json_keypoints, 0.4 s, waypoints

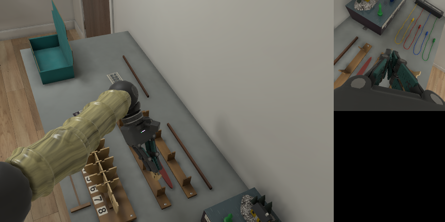R 725 -525 177, 7 -61 -79, -99 -11 -1, 3. Camera 374 -966 948, 47 55 -69, 80 -59 8
{"arm": {"points": [716.1, -451.7, 271.6, 736.2, -523.7, 177.0, 713.1, -526.2, 176.9]}}

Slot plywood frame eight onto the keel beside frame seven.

{"arm": {"points": [637.7, -451.6, 271.7, 685.0, -508.7, 176.8, 668.0, -519.3, 176.9]}}
